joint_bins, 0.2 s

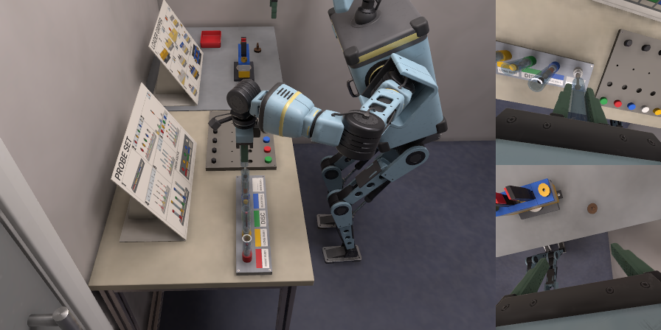R joints 23 110 20 113 114 -96 29, 380 -441 217, 0 0 -100, 0 -100 0, 110. L joints 141 61 -108 95 -78 92 -147, 513 388 136, 0 0 -100, 1 -100 0, 24. Torso joints 404. Base. Camera 516 1237 935, -1 -71 -70, -100 2 0

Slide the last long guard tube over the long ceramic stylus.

128 128 128 128 128 128 128 255 116 130 126 132 121 116 130 1 128 128 128 128
